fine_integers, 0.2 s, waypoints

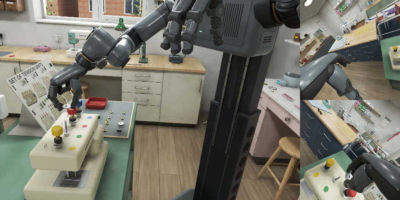R 648 -138 287, 3 -2 -100, 93 -37 3, 20, tips 17 28 124, 25 65 124, 6 63 125, -13 42 57. L 549 259 541, 0 0 -100, -100 0 0, 96, tips 17 13 122, 29 -106 123, 6 -107 125, -18 -107 121. Camera 858 514 597, -59 -70 -40, -78 62 6
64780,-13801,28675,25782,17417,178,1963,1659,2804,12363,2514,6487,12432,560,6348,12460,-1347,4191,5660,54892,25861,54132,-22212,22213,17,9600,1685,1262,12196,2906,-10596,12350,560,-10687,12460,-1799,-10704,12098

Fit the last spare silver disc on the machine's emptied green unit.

65800,-12541,26657,25775,17417,315,479,1732,3690,12154,2516,6023,12307,560,5875,12336,-1326,4116,5712,54844,25825,54155,-22197,22236,7,9600,1683,1262,12196,2906,-10596,12350,560,-10687,12460,-1799,-10704,12098
